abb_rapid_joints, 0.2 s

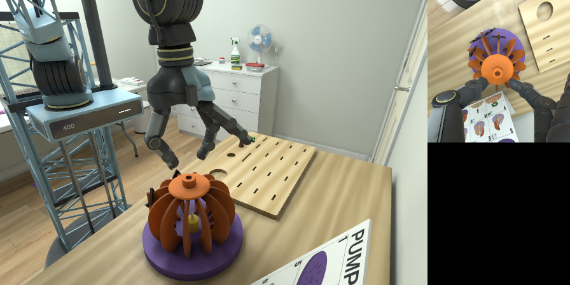R joints 29 28 36 103 -18 54 -54, 700 -1 229, 2 3 -100, 36 93 4, 40, tips 0 -33 176, 30 124 157, 0 31 178, -30 124 157. Torso joints 506. Camera 1031 -282 475, -60 66 -46, 74 67 -1
MoveAbsJ [28.7,27.5,36.2,103.2,-17.5,54.0,-54.4], vmax, fine, tool0;
g_MoveTo 40.3;
Set_thumb [0.0,-33.0,176.1];
Set_index [30.3,124.5,157.2];
Set_middle [0.0,30.6,178.3];
Set_ring [-30.3,124.3,157.0];
Set_torso [506.0];

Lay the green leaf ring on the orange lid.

MoveAbsJ [28.7,27.5,36.3,102.9,-17.4,54.4,-54.4], vmax, fine, tool0;
Set_thumb [0.0,-33.6,176.2];
Set_index [30.3,123.7,157.4];
Set_middle [0.0,30.5,178.2];
Set_ring [-30.3,124.3,156.9];
